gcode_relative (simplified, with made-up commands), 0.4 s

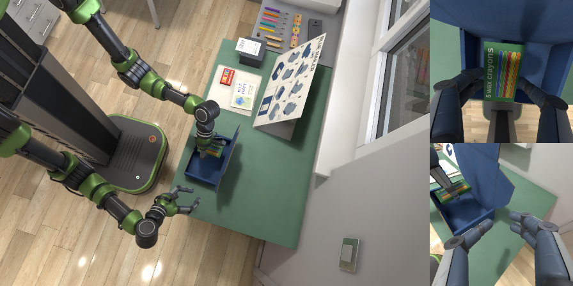R 570 -200 925, 66 53 -53, 71 -67 20, 27, tips 0 -23 146, 12 22 147, -12 22 147. L 568 23 859, 15 2 -99, -6 -100 -3, 53, tips 0 35 145, 12 -35 147, -12 -36 146. Base. Camera 646 -285 1995, -5 28 -96, 96 29 3

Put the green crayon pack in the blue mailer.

T1 G91 G1 X-0.1 Y-0.4 Z0.0 A0.0 B0.0 C0.0 S27.8
T2 G91 G1 X1.1 Y-11.5 Z-45.5 A0.0 B0.0 C0.0 S38.4
